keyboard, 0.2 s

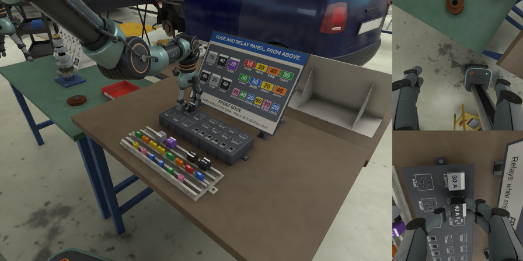R -19 498 857, 5 100 4, 68 -6 73, 21, tips 0 -18 144, 12 21 146, -12 21 146. L -729 358 994, 0 100 0, 96 0 -29, 126, tips 0 75 145, 12 -74 147, -12 -74 147. Base. Camera 1442, 1 59 81, 100 -1 0

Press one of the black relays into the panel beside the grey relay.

R> f6 s1 x15
